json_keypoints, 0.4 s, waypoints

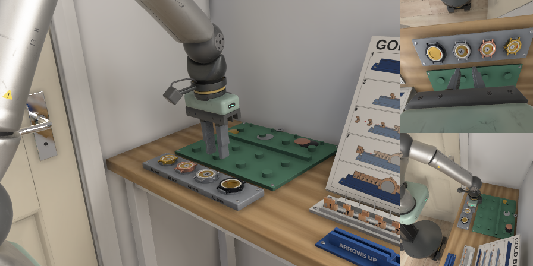R 524 56 52, 5 0 -100, 0 100 0, 27. Camera -36 -548 404, 61 71 -35, 73 -67 -9
{"arm": {"points": [517.7, 56.9, 172.1, 523.7, 33.0, 52.4, 523.8, 80.0, 52.2]}}

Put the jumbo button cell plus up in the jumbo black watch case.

{"arm": {"points": [636.7, 81.8, 174.9, 668.8, 58.2, 59.3, 669.0, 105.2, 59.3]}}
